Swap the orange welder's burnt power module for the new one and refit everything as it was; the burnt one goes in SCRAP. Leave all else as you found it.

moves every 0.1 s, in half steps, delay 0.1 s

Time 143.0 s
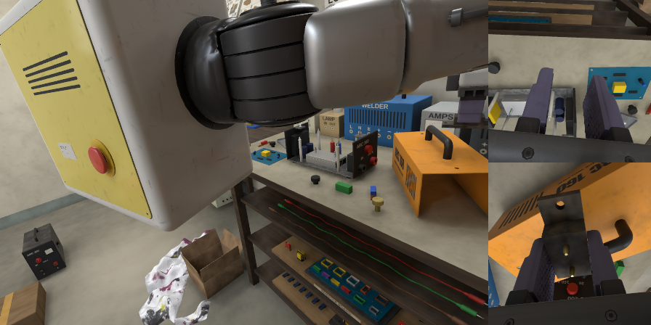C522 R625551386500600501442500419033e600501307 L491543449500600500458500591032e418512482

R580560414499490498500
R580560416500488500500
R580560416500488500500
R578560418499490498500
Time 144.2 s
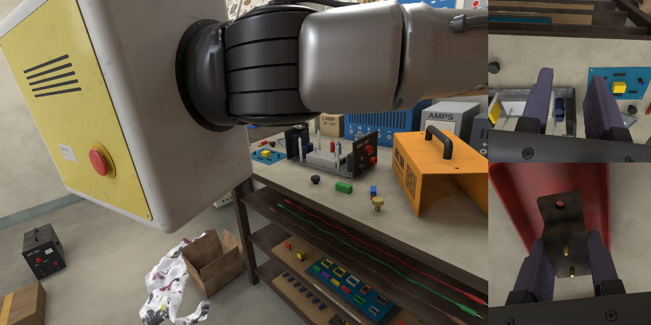C522 R662579347500600500457500410033e599510300 L491543450500600500458500591032e418512482

hold
hold
R499516508501498502500
R497532512
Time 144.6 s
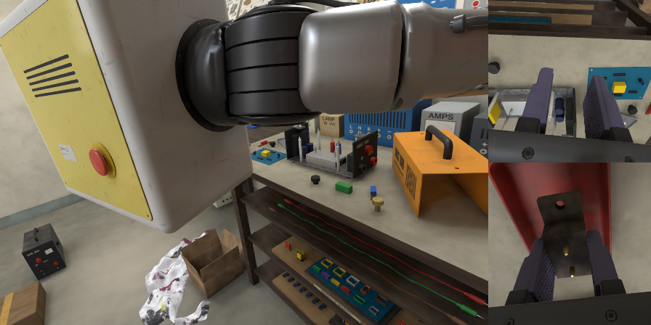C522 R662580347500600500457500410033e599510301 L491543449500600500458500591032e418512482

R497544510500498500500
R500544503
R500536500
R500524500500500500513
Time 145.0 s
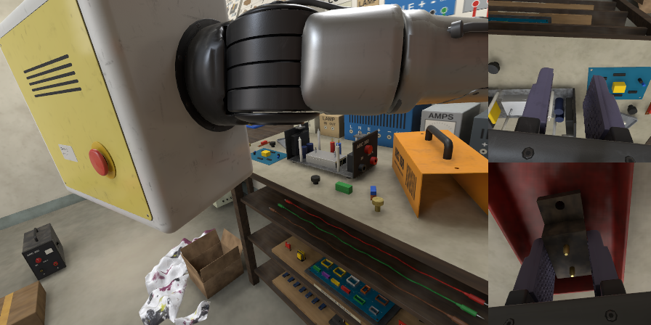C522 R661590349500600500458500409033e599515305 L491543449500600500458500591032e418512482

R502510499
hold
hold
hold
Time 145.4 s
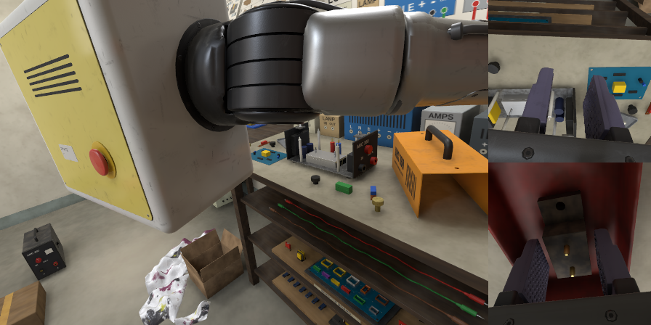C522 R662591349500600501458500409046e599515305 L491543449500600500458500591032e418512482

R498502501
hold
R500500500
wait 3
R500488500
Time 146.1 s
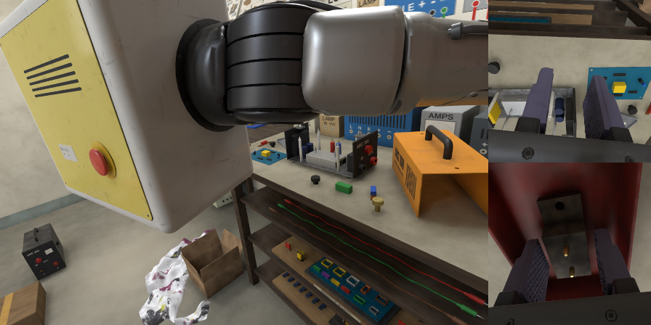C522 R662591349500600500458500409046e599515305 L491543449500600500458500591032e418512482

R500476500
R500468500
R500466500
R500472500
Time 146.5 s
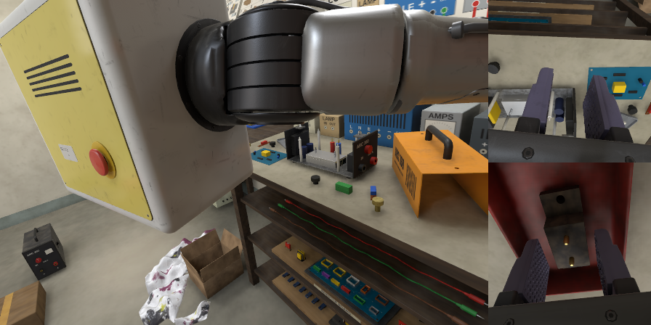C522 R661586348500600500458500409046e599513303 L491543449500600500458500591032e418512482

R500482500
R500492500
hold
hold
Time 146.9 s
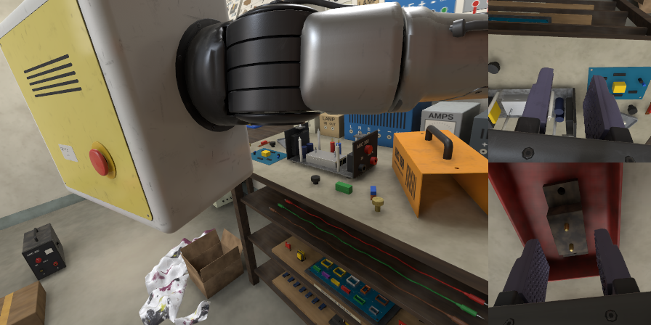C522 R661583349500600500458500409046e599512302 L491543449500600500458500591032e418512482

hold
hold
R500502500
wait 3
R499500498 B501504496
B504513485
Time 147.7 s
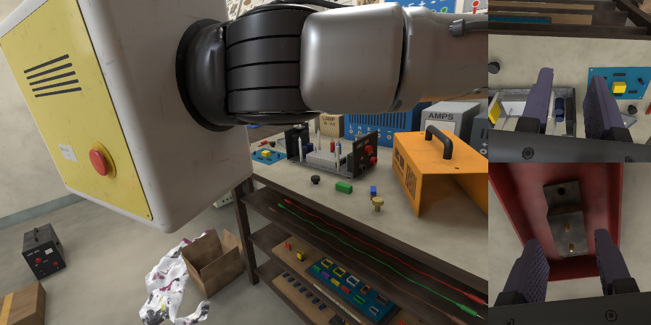C522 R661583348500600500458500409046e598512302 L491543449500600500458500591032e418512483

B510527469
R496502505 B514540455
B516551444
B516557438
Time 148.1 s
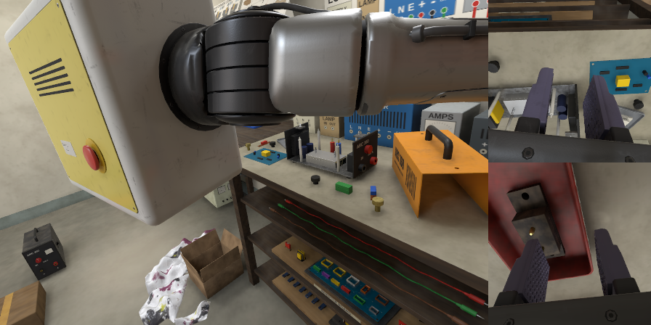C522 R653583339500600500449500414046e583512298 L494543456500600500468500595032e426512499

B514559436
B510556439
B507548448
B504537460
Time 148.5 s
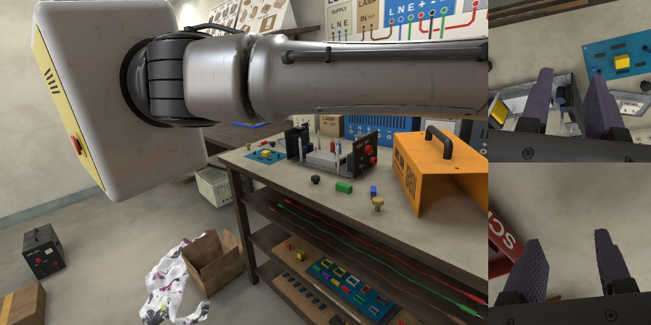C522 R633583323500600501434500425046e557512295 L498543467500600500485500599032e438512521

B501523476
B500508491
hold
hold
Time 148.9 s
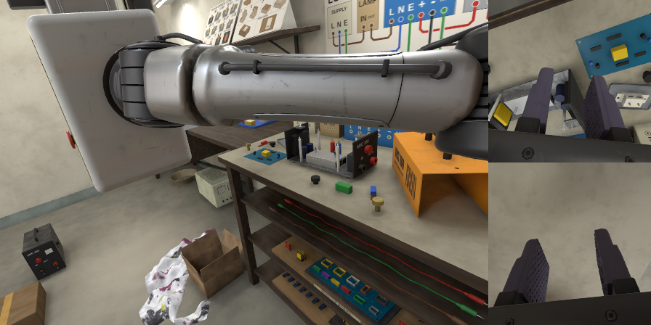C522 R624583318500600501430500429046e550512295 L498543470500600500492500600032e441512526

hold
L497500502
hold
hold
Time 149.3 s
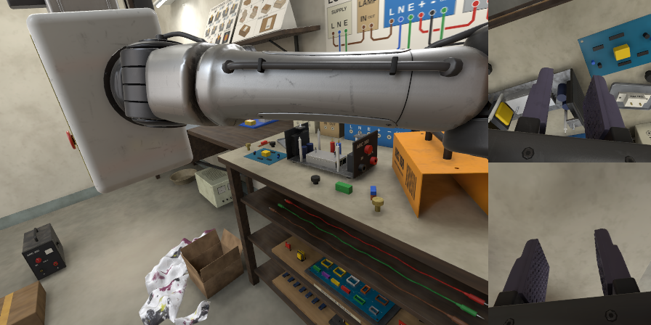C522 R625583317500600500430500429046e551512294 L499543470500600500491500600032e441512525

hold
hold
hold
R486492515500502500486 L511510519500486500516
